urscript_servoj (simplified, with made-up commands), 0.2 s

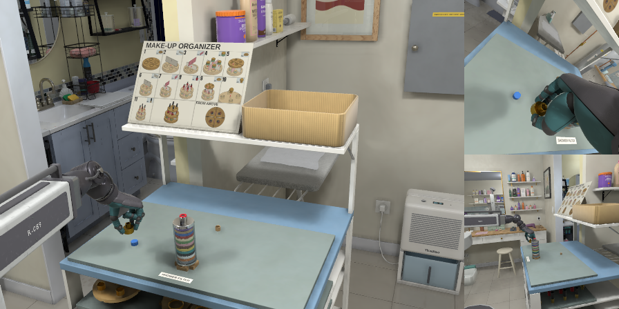R joints -16 86 22 -23 -57 42, 640 122 111, 0 0 -100, 95 -31 0, 22, tips 15 27 122, 24 64 123, 6 65 123, -8 28 64, -17 31 57. Torso joints 697. Base. Camera -277 -718 775, 83 44 -35, 46 -89 -4
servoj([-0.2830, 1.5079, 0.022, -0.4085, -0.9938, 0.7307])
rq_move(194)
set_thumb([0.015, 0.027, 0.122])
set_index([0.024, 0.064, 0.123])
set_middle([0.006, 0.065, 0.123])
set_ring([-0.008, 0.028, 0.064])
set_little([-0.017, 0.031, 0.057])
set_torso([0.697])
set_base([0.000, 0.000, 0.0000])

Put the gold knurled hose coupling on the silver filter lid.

servoj([-0.1793, 1.5605, 0.015, -0.3199, -0.9913, 0.5498])
rq_move(235)
set_thumb([0.016, 0.042, 0.117])
set_index([0.023, 0.056, 0.121])
set_middle([0.005, 0.058, 0.120])
set_ring([-0.009, 0.028, 0.062])
